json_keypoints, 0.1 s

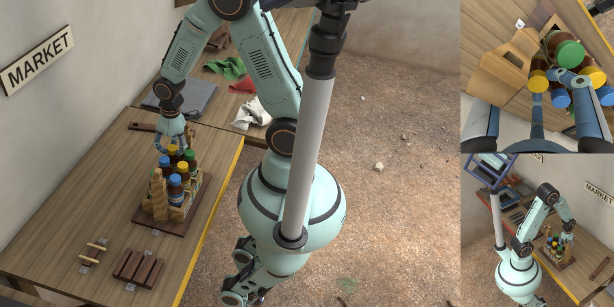R 357 -37 174, 0 -1 -100, -19 98 -1, 30, tips 0 -22 146, 20 12 146, -20 12 146. Base. Camera -21 805 1041, 15 -71 -69, -96 -28 8
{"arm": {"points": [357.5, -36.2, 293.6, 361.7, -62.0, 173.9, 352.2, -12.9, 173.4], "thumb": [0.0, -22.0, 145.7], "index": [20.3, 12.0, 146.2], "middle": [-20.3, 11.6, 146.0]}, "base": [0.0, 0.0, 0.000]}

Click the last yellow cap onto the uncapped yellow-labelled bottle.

{"arm": {"points": [357.0, -36.3, 299.9, 361.9, -65.5, 180.2, 351.2, -9.8, 179.6], "thumb": [0.0, -27.4, 145.7], "index": [24.8, 14.5, 146.1], "middle": [-24.3, 14.1, 145.9]}, "base": [-0.1, 0.1, 0.000]}
